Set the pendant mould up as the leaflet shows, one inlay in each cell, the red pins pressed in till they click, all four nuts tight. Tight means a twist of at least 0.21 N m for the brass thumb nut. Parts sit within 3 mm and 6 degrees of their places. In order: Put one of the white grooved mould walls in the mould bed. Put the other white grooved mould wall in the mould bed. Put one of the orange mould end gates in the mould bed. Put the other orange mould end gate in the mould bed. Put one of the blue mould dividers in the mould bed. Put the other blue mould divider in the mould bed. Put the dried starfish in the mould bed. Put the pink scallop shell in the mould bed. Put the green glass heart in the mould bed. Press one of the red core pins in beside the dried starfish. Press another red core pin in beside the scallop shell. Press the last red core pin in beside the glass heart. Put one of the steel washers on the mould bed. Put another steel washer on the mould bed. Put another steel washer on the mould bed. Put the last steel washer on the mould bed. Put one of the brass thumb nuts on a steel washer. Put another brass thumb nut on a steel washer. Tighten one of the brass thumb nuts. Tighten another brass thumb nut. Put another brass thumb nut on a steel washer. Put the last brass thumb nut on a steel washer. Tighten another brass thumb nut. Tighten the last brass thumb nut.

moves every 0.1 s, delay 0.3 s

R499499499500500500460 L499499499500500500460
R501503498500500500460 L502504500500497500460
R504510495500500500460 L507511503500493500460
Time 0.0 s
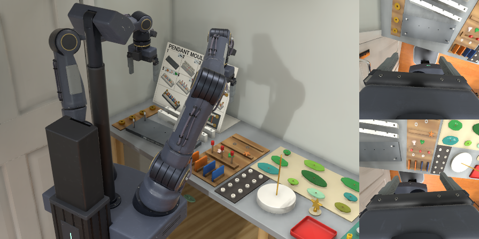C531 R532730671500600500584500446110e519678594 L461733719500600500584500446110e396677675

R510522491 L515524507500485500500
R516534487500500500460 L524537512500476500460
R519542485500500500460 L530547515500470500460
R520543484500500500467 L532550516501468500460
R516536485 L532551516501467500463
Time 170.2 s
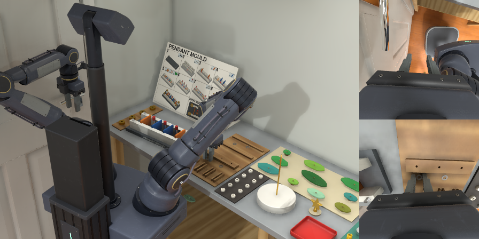C531 R526807680500600500579500439014e547701621 L392757695500600500579500438040e345700632

hold
R500494500
R500487500
R499476500
R499467499e494489484
R497464502
R493467506
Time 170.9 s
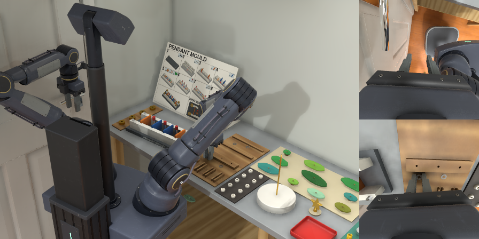C531 R526804680500600500579500439014e546698619 L392757695500600500579500438040e345700632

R482476518
R470485530
R462494539
R457497544e488514548
R456499545e484517549
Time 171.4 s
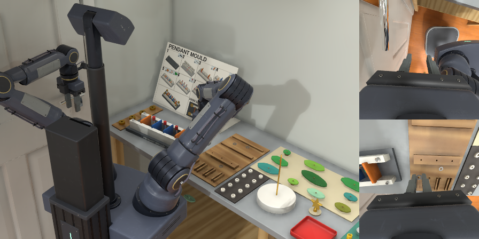C531 R521788686500600500579500439014e541695621 L392757695500600500579500438040e345700632

R454499546e478517549
R455498545e473517546
R455498545e468519544
R456499545e464521542
R456499545e460523540
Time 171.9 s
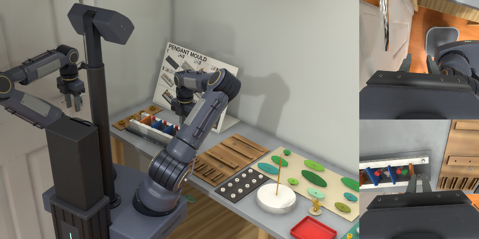C531 R498787709500600499579499438014e531704647 L392757695500600500579500438040e345700632

R455498545
R458499543
R462498539
R466498535
R473498529
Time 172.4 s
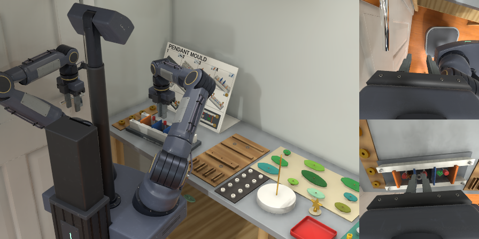C531 R474786734500600499579499438014e508717668 L392757695500600500579500438040e345700632

R480499522
R487499513
R495499505
hold
R501499499
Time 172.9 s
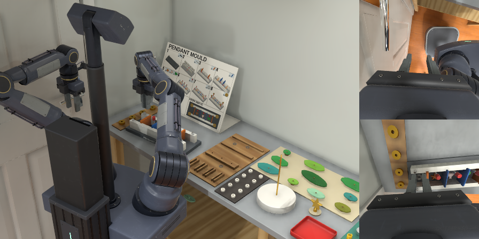C531 R459786750500600499579499439014e483732676 L392757695500600500579500438040e345700632

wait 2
R500500498
R501501499
R501503499
R501504499
R500505499
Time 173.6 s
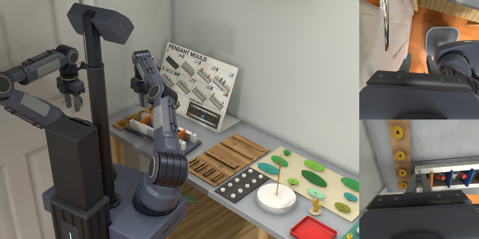C531 R458786750500600500579500439014e482733676 L392757695500600500579500438040e345700632

R501505499
R501505498
R501504498
R500504498
R500505499
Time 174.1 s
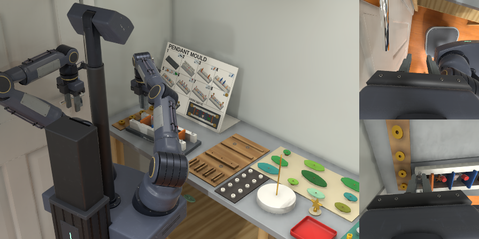C531 R458789751500600500579500439014e483734676 L392757695500600500579500438040e345700632

R500505499
R500504498
R500503498
hold
R500501499
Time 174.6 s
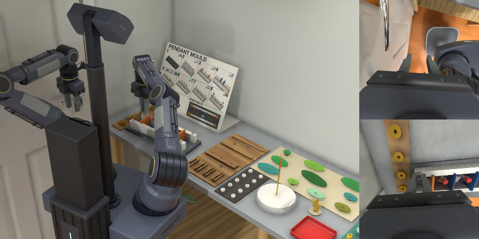C531 R458792751500600500579500439014e484734677 L392757695500600500579500438040e345700632

hold
hold
hold
R501500499
hold
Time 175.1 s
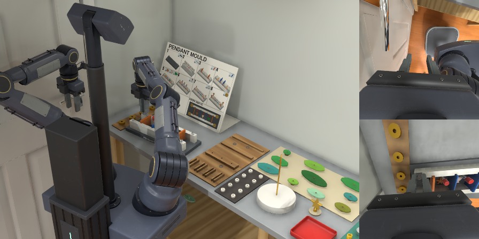C531 R458793751500600500579500439014e484735677 L392757695500600500579500438040e345700632

hold
R500501498
R500502498
R500502499
R500503499
R500503498
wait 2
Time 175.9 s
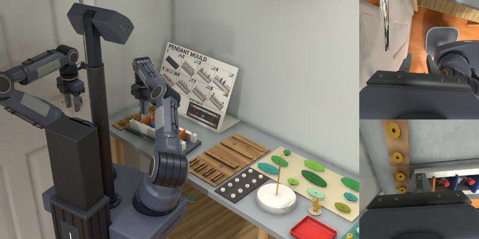C531 R458794751500600500579500438014e484735677 L392757695500600500579500438040e345700632

R501499499
hold
R500499499500500500510
R500499499500500500507
hold
hold
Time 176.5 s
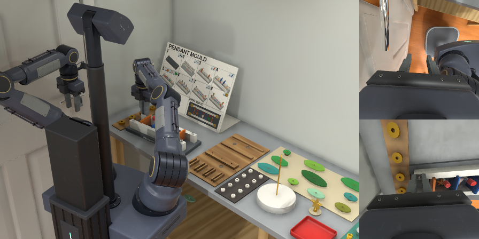C531 R458795751500600500579500438014e485735677 L392757695500600500579500438040e345700632

hold
hold
R500497498
R500491498
R501483498
R504475497
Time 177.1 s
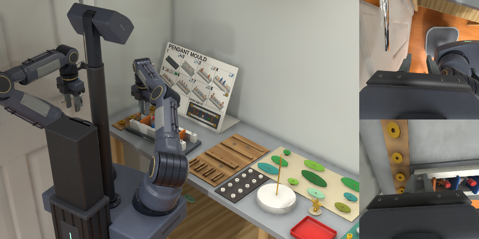C531 R458795751500600500579500439021e484735677 L392757695500600500579500438040e345700632

R512475494500500500504
R525482488e534477491
R539493482e553474487
R551501477e560474482
R556507474
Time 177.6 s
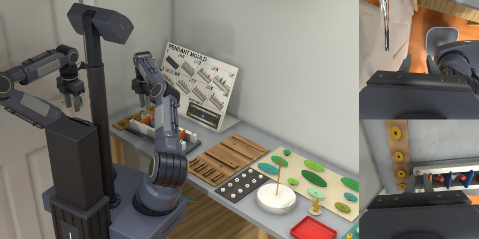C531 R461785749501600500579499439021e490728675 L392757695500600500579500438040e345700632

R557509473
R558509473
R556509473e545491474
R556509474
R557509474
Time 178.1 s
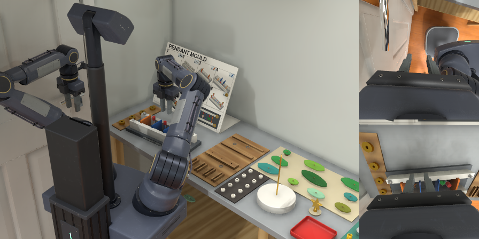C531 R489788737500600500579500439025e519716663 L392757695500600500579500438040e345700632

R557509474
R557509473
R557509473e530501472
R557508474
R557508474
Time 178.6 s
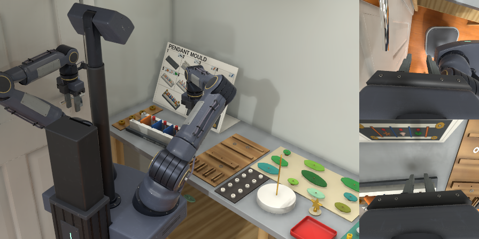C531 R523794722500600500579500439025e538713649 L392757695500600500579500438040e345700632

R553508476
R545508479
R534505484
R519502491
R508500496
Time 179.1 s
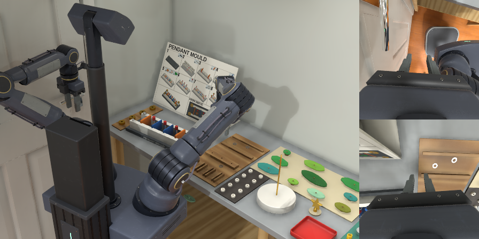C531 R549798711500600500579500439025e550715636 L392757695500600500579500438040e345700632

hold
hold
R499502499
R499505499e504506500
R499509500e504508501
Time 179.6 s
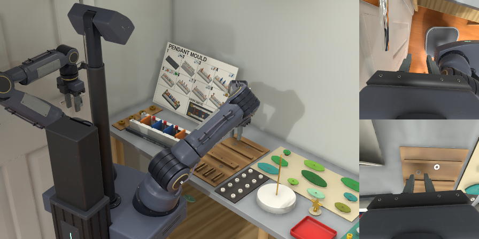C531 R556799708500600500579500439025e552715634 L392757695500600500579500438040e345700632

R500513500
R500514500
R499513499
R500509499
R500504499
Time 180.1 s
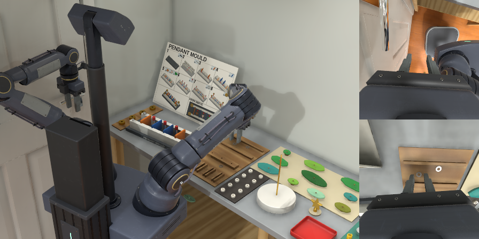C531 R556805708500600500579500439025e553718635 L392757695500600500579500438040e345700632

R500501499
R500500499501500500475
hold
hold
hold
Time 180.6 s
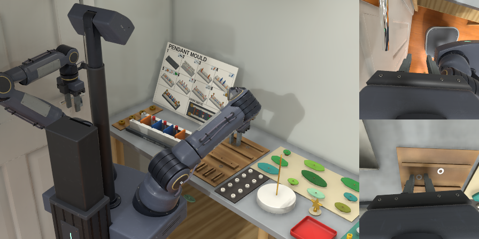C531 R556807708500600500579500439025e554719635 L392757695500600500579500438040e345700632

hold
hold
R500500500500500500500
hold
hold
